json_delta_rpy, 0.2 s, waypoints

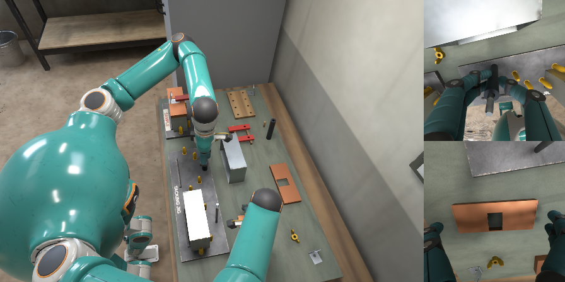R 510 -140 42, 0 1 -100, 1 100 1, 126, tips 0 -93 133, 12 91 135, -12 92 135. L 391 121 96, -1 3 -100, -18 -98 -3, 10, tips 0 14 145, 12 -13 146, -12 -13 146. Base. Camera 350 -397 854, 8 61 -79, 99 -11 1

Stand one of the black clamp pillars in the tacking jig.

{"right": {"position": {"x": -2.1, "y": 0.9, "z": -17.0}, "rotation": {"roll": 0.0, "pitch": 0.3, "yaw": 0.6}, "thumb": {"thumb_x": 0.0, "thumb_y": 4.5, "thumb_z": 3.8}, "index": {"index_x": 0.0, "index_y": -4.9, "index_z": 3.9}, "middle": {"middle_x": 0.0, "middle_y": -6.0, "middle_z": 4.0}}, "left": {"position": {"x": 0.0, "y": 0.0, "z": -0.9}, "grip": 0.12, "thumb": {"thumb_x": 0.0, "thumb_y": 3.0, "thumb_z": 0.0}, "index": {"index_x": 0.0, "index_y": -3.0, "index_z": 0.0}, "middle": {"middle_x": 0.0, "middle_y": -3.0, "middle_z": 0.0}}, "base": {"forward": 0.1, "left": -0.2, "turn_left": 0.0}}
